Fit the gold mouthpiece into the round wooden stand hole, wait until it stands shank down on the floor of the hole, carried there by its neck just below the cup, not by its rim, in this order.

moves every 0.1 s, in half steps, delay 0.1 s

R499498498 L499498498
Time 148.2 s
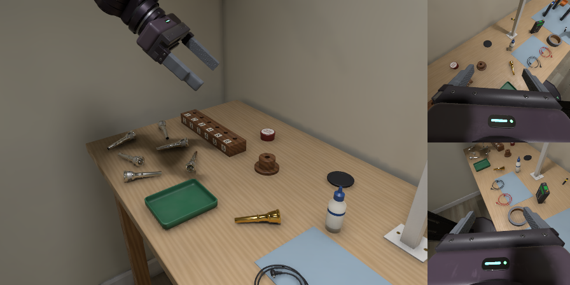C529 R541557259477560577597508523110e513498148 L492545398572567483477500403110e446430379

hold
L499502498
Re502508500 L499508498e500510500
Re502512499 L499512498e500516498
Re503514497 L499516498e500520498
Re503516497 L499520498e500522500
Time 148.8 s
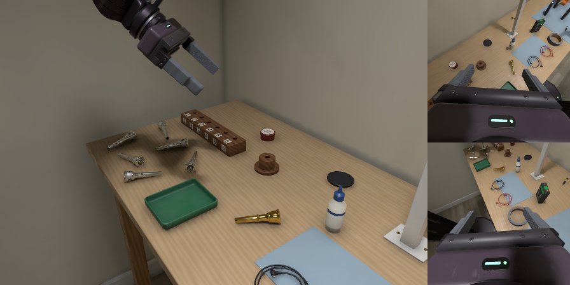C529 R541557259477560577597508523110e513500147 L492549398572567483477500403110e446433379

R499496498e503520497 L499524498e502526500
Re503522497 L499528498e502530500
Re503524497 L499532498e500534500
Re505526497 L499534498e500536500
Re505528497 L499536498e500538500
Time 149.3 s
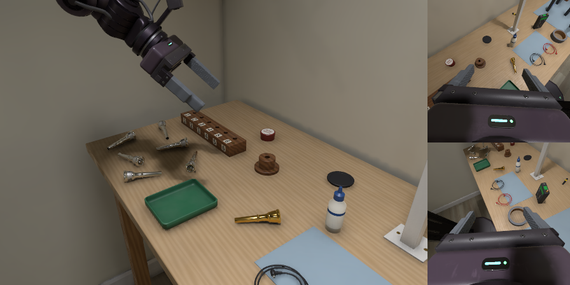C529 R541557259477560577597508523110e513506146 L492557398572567483477500403110e446442379

Re505528497 L499538498e500540500
Re505528497 L499540498e500542500
Re505530497 L499540498e500542500
Re507530497 L499542498e500544500
Re506532499 L499542498e500544500
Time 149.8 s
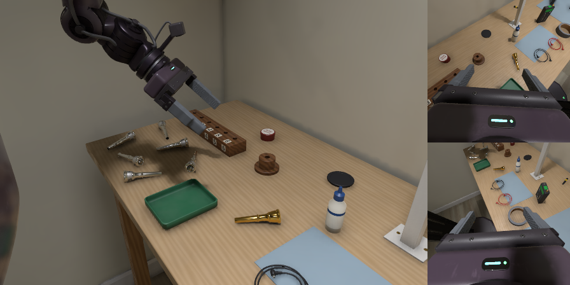C529 R541557259477560577597508523110e514514144 L492569398572567483477500403110e446454379

Re506532499 L499540498e500544500
Re506532499 L499540498e500542500
Re506532501 L499538498e500542500
Re508530502 L499536498e502540500
R499500498e508530502 L497534497e502538499
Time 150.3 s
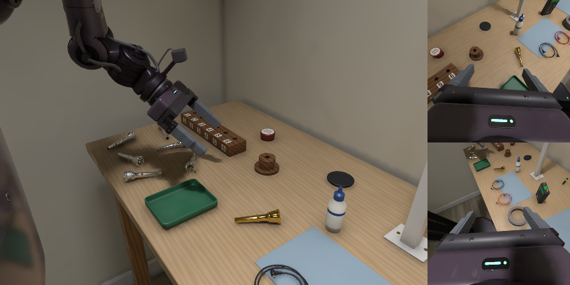C529 R541557259477560577597508523110e516522144 L492581398572567483477500403110e446465379

Re508532502 L499532498e500534498
Re508528502 L499528498e500530498
Re507522504 L499522498e500526500
Re505518503 L499518498e500522500
Re505514503 L499516498e500518500
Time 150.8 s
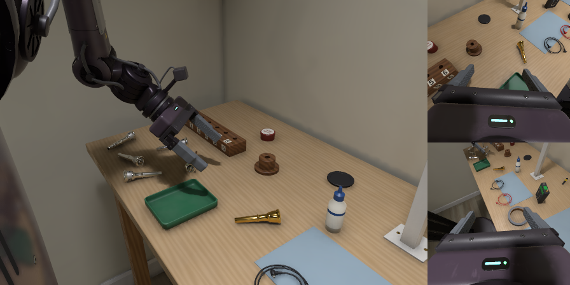C529 R541557259477560577597508523110e517528144 L492588398572567483477500403110e446472379

L499512498e500514500
R499500498 L499508498e500510500
hold
hold
hold
hold
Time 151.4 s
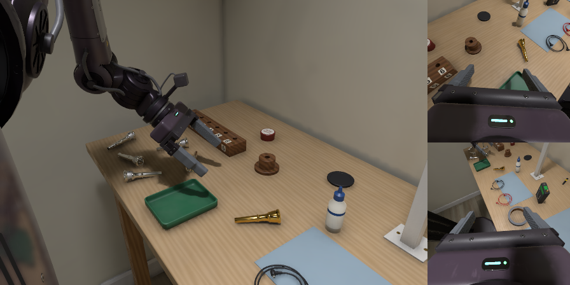C529 R541557259477560577597508523110e518530144 L492590398572567483477500403110e446475379

L511498486501500506500
L525498473501498515500
L530498466501496523500
L531498464501496531500
L531498462502496535500
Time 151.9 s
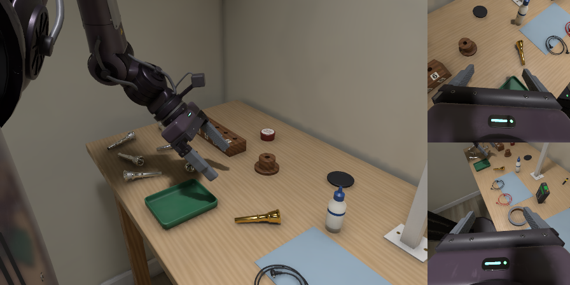C529 R541557259477560577597508523110e518530144 L499590391561578485479497402110e454466374

L531496462502494535500e548450460
L531494462503494533500e533458463
L529494462505496534483e524466467
L529494464505494534500e525474471
L529494464505494534468e530484476
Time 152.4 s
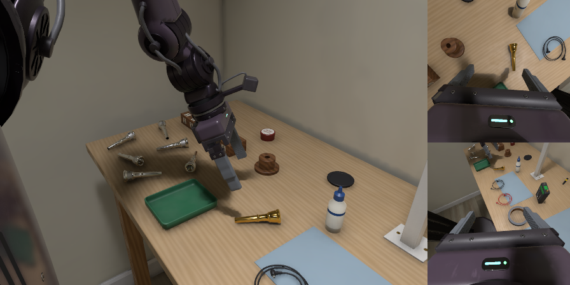C529 R541557259477560577597508523110e518530144 L507589381533594490486494401110e463455364

L528496466504494536500e535494483
L526498467504494536460e540502489
L523500470506494534460e545508490
L518502473507494532460e553516492
L514506476507494532500e556524497
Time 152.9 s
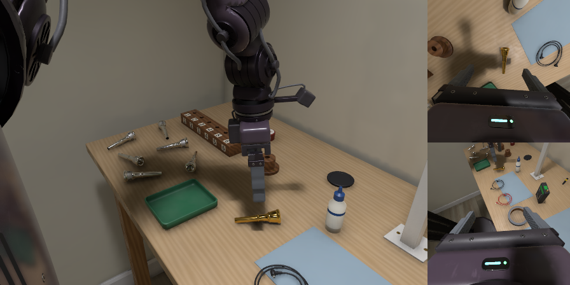C529 R541557259477560577597508523110e518530144 L515590373502600496494496400108e473455360

L511510478507494532460e555534502
L506510483506494528460e548536505
L503510488503494521460e540534505
L500514492503496515468e534530504
L497518493502498511500e528528502
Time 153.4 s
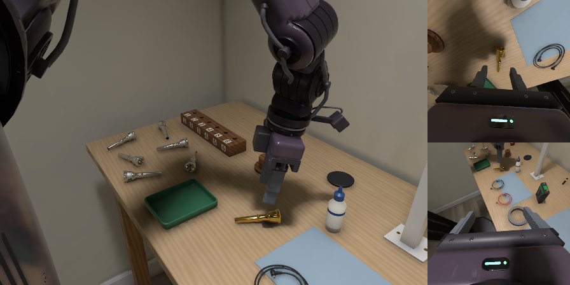C529 R541557259477560577597508523110e517530144 L517592369480598499499499400043e483462361

L497514497e517522506
L496510499e506518510
Le502514511
L498502500e500512508
L498500500502502500500e500510508
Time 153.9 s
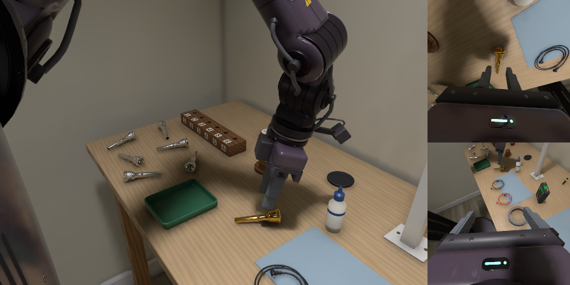C529 R541557259477560577597508523110e517530144 L517596369476597500500500400033e485467364

hold
L499498498500500500500
hold
L498498500
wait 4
L498512500e504516509
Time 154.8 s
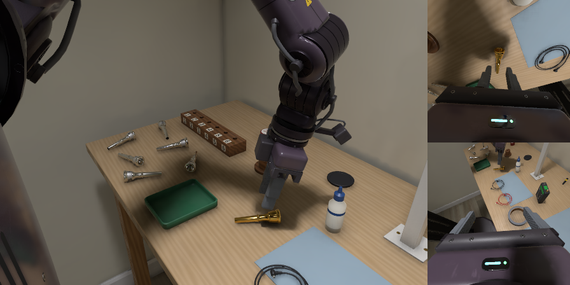C529 R541557259477560577597508523110e517530144 L517596368476597500499500400033e485468364

L496524501e502532519
L494534501e503540523
L494536501500498500500e503542521
L492532500e504536517
L494526499e503530513
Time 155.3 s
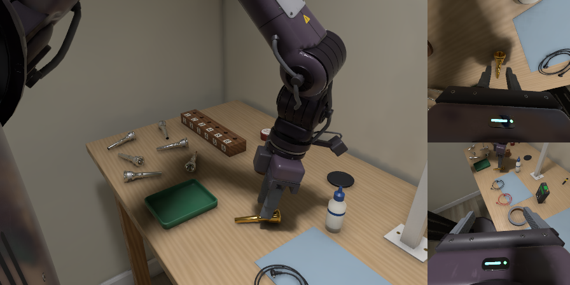C529 R541557259477560577597508523110e517530144 L516603369476597500500500400033e485475369

L496518499e502520509
L494512499e503516505
Le501512504
L498500500
hold
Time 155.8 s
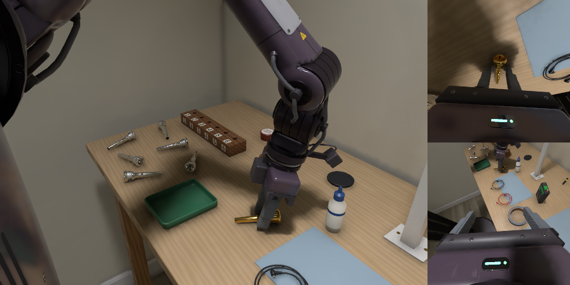C529 R541557259477560577597508523110e517530144 L515607369476597500500500400033e484480372

L498500500502500500468
hold
hold
hold
hold
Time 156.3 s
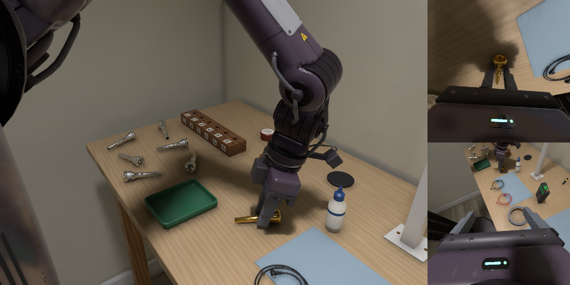C529 R541557259477560577597508523110e517530144 L515608369476597501500501400014e485480372

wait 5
L496496499
hold
hold
hold
L498480500
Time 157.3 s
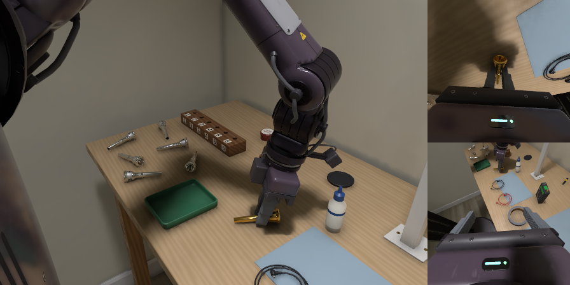C529 R541557259477560577597508523110e517530144 L515607369476597501500501400014e484480372

L500460502499500498500
L502440509500500492500
L503430515502500484500
L501434521502498474500
L502446527502498466500
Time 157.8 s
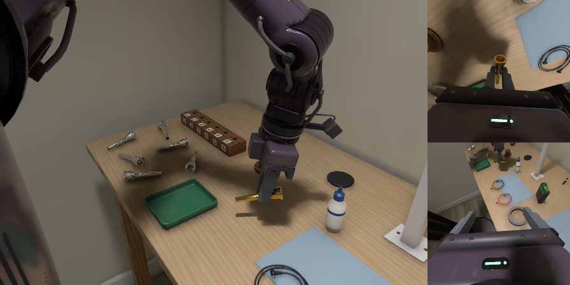C529 R541557259477560577597508523110e517530144 L516594371485599501500501400014e474473373

L503456531502498464500
L507462532502498464500
L508468535502500464500
L510470535502500464500
L509474539502498464500
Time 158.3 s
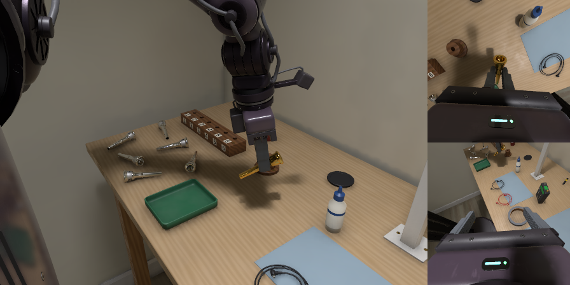C529 R541557259477560577597508523110e517530144 L518583381523597502502502400013e439474377

L507478541502498464500
L507482543502498464500
L509486543503498462500
L508490545503498462500
L508494545500498463500
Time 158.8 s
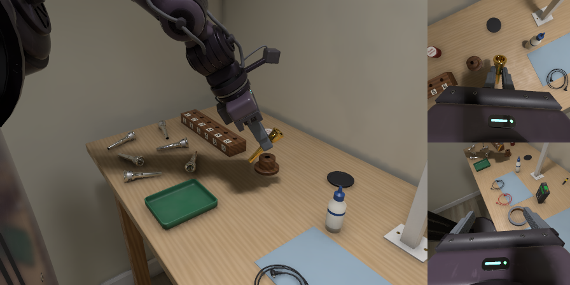C529 R541557259477560577597508523110e518530144 L520579394555584505505502400013e427472373

L509498543500498463500
L509502541501498461500
L509504539503498462500
L508504537502500464500
L508506535500500463500
